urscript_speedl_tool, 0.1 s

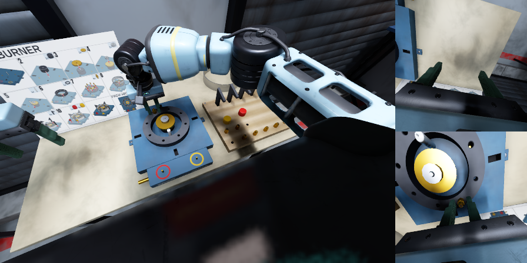R -175 403 354, 0 100 -1, -93 0 -37, 26. L -414 310 148, 0 100 0, -93 0 -37, 87. Base. Head -22 58. Camera 447, 0 85 53, 100 0 0

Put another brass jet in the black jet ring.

speedl(in_tool([0.036, -0.030, -0.169, 0.00, 0.00, 0.00]), a=5) # right
rq_move(196) # right
speedl(in_tool([0.000, 0.000, 0.000, 0.00, 0.00, 0.00]), a=5) # left
rq_move(54) # left
set_base([0.000, 0.000, 0.00])
set_head([0.00, 0.00])
